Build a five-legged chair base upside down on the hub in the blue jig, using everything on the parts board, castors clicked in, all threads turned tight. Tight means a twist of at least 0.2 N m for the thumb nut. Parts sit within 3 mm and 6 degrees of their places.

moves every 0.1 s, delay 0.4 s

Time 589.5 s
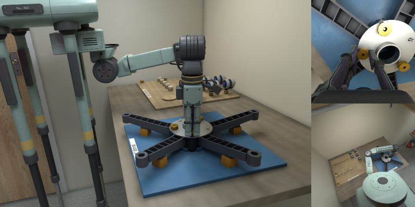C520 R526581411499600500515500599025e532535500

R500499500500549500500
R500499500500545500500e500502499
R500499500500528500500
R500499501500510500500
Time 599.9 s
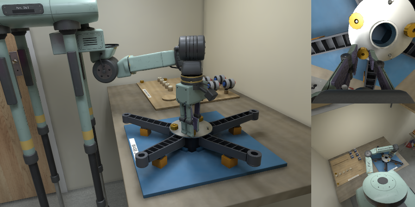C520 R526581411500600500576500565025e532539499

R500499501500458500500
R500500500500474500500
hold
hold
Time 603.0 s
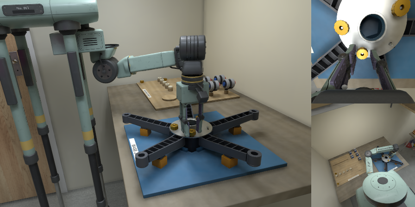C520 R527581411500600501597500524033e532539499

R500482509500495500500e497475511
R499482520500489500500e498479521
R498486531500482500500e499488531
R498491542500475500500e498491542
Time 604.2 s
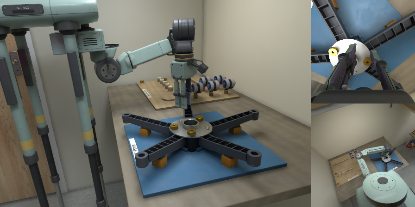C520 R524570445500600499559500581033e528528531

R497499553501469501500e465499548
R497499555501468501500e459500548
R497500554500468500500e455500544
R497500554500469500500e452503541
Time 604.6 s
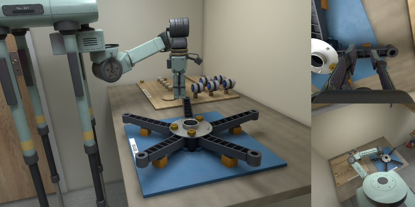C520 R523570469500600500515500599033e517526555

R497501554501468501500e450503537
R497502552501469501500e449502531
R498503553501470500500e448504527
R497504553501470500500e449506522
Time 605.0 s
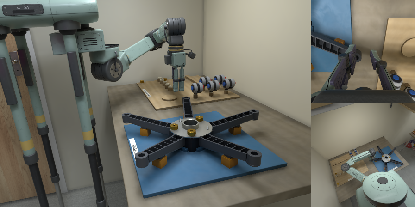C520 R521569493500600499466501594033e499526576

R497505553500469500500e446502517
R497505554500468500500e440488510
R497505554501468500500e444486505
R497505553501469501500e454495503
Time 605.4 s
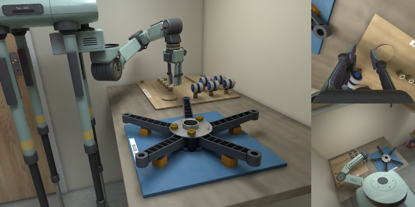C520 R520570516500600499427500568033e475528590

R497506553501470500500e460500501
R497507554501469500500e463502500
R497506552500469500500e469503499
R498507554501468500500e473502498
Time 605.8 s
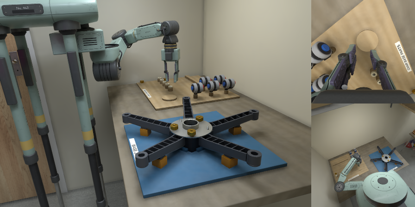C520 R518573540500600499403500526033e450526596

R497507552501470500500e479500497
R497507554501469500500e482500497
R497507554501469500500e486501498
R497508554501469500500e490500498
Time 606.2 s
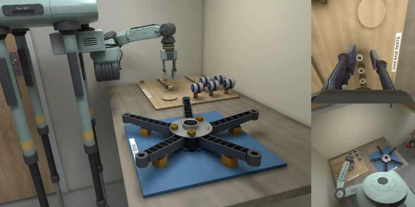C520 R516576564500600498402500478033e434527596

R498508553501469500500e494500499
R498508552501469500500e498501500
R498509552501469500500e500500500
R498509553501469500500e504502501
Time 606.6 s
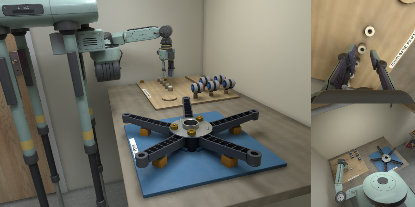C520 R515579588500600499424499435033e425528595

R498508552501470500500e507503502
R498507547501473500500e510503503
R499506539501477500500e509502502
R500505528501483500500
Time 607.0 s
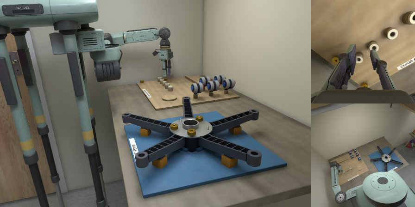C520 R513583611500600499463499407033e424528595

R501503517501490499500
R501501507501496499500
hold
hold
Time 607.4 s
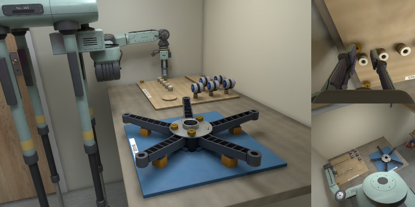C520 R511586631500600499501499400033e428530596

hold
R501504499500500501505
R501509499
R501515499
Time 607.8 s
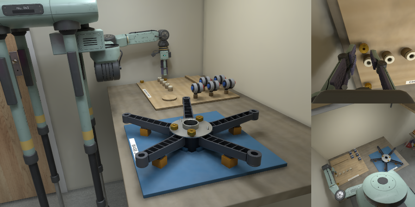C520 R512586634501600500507500400033e429530596

R500519499
R500515499
R500509499500501500500
R500505500
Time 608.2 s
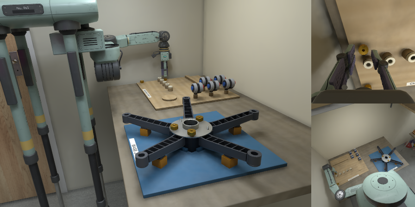C520 R512589634500600500507500400038e430531596

R500502500
hold
hold
R500499500500500500462
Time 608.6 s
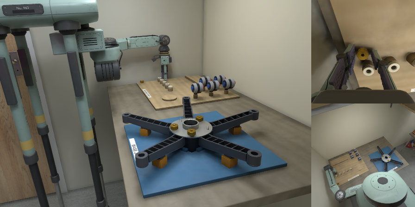C520 R512595633500600500506500400038e429535597

hold
hold
hold
hold
hold
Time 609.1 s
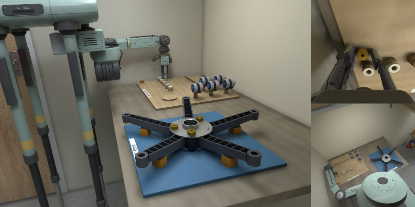C520 R512595633500600500506500400037e429535597

hold
hold
hold
R500497500e500495499
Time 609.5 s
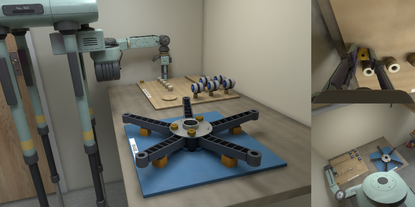C520 R512595633500600500506500400025e429535597

R500493500
R500486500
R500480498
R500476490500498500500
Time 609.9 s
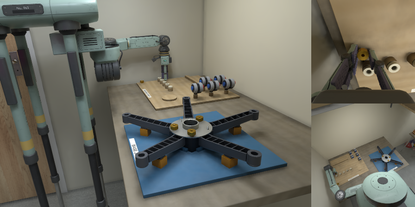C520 R512595633500600500506500400025e429535597

R501475479500497500500e494484495
R502479464500496500500e491482494
R502484450499494500500e489483493
R502489441499492501500e490485493
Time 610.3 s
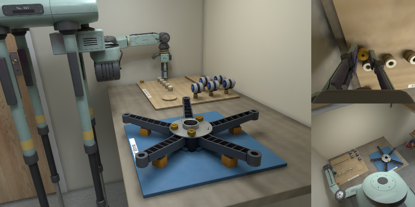C520 R512589633500600500506500400025e429532596

R502490435499491501500e492487494
R502491431499491500500e496491496
R502492431499491500500e501500500
R502492432499492500500e507497500
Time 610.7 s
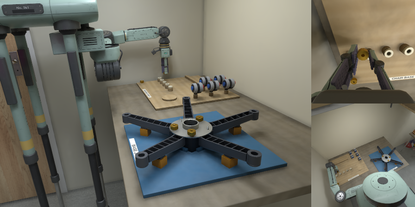C520 R513580618500600501513501401025e425524594

R503492433498492500500e512492500
R503492430499491500500e520497503
R503494431499491500500e527500504
R505495432498491500500e537502504
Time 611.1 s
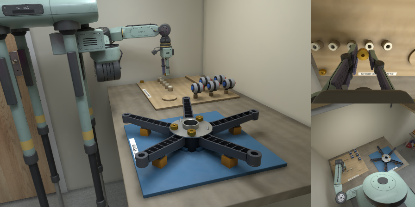C520 R514576588500600501526501404025e424521592

R508494432498491500500e546497501
R512495433499492500500e556498499
R514496434499492500500e564501495
R513497432499491500500e567499489
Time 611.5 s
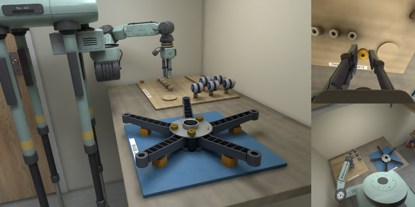C520 R515573559500600501538501408025e431518593

R509497432499491500500e568500482
R504498432499491500500e569506478
R499499432499492500500e564503472
R494501432499492500500e562502464
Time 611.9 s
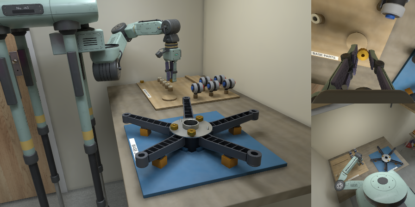C520 R520571530500600501550501414025e455517592

R492502431499491500500e561504457
R494503432499491500500e556502451
R496503433499491500500e553507444
R498504431499491499500e547503438
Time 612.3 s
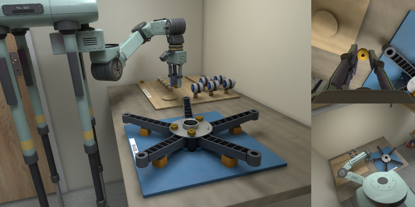C520 R522570500500600501561501421025e485517582

R501504432499492499500e534494437
R502503437499493500500e529501440
R502503447498493500500e523510449
R502503463498495499500e514508465
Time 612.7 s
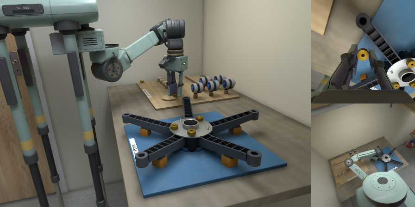C520 R519571471499600501572501430025e510518560

R502502476499497499500e507503477
R501500489
hold
hold
